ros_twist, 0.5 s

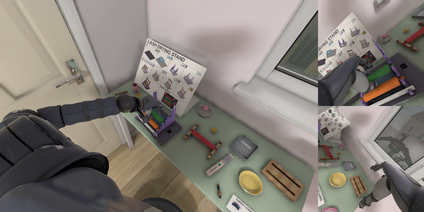R 378 -329 228, 32 12 -94, 88 32 34, 96, tips 15 -12 123, 24 105 125, 7 107 126, -10 40 65, -21 39 60. L 478 304 81, 16 -5 -99, -95 25 -17, 31, tips 14 -24 124, 24 -70 126, 6 -70 125, -10 -40 64, -21 -38 58. Base. Head 33 51. Camera 114 41 703, 52 34 -78, 54 -84 0

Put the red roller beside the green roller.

right_twist: {linear: {x: 0.000, y: 0.000, z: 0.000}, angular: {x: 0.00, y: 0.00, z: 0.00}}
right_gripper: {position: 0.096}
right_thumb: {thumb_x: 0.000, thumb_y: 0.000, thumb_z: 0.000}
right_index: {index_x: 0.000, index_y: 0.000, index_z: 0.000}
right_middle: {middle_x: 0.000, middle_y: 0.000, middle_z: 0.000}
right_ring: {ring_x: 0.000, ring_y: 0.000, ring_z: 0.000}
right_little: {little_x: 0.000, little_y: 0.000, little_z: 0.000}
left_twist: {linear: {x: -0.097, y: -0.088, z: 0.072}, angular: {x: -0.02, y: -0.04, z: 0.02}}
left_gripper: {position: 0.031}
left_thumb: {thumb_x: 0.000, thumb_y: 0.000, thumb_z: 0.000}
left_index: {index_x: 0.000, index_y: 0.000, index_z: 0.000}
left_middle: {middle_x: 0.000, middle_y: 0.000, middle_z: 0.000}
left_ring: {ring_x: 0.000, ring_y: 0.000, ring_z: 0.003}
left_little: {little_x: -0.001, little_y: -0.002, little_z: 0.001}
cmd_vel: {linear: {x: 0.000, y: 0.000}, angular: {z: 0.000}}
head: {pan: 0.00, tilt: 0.00}
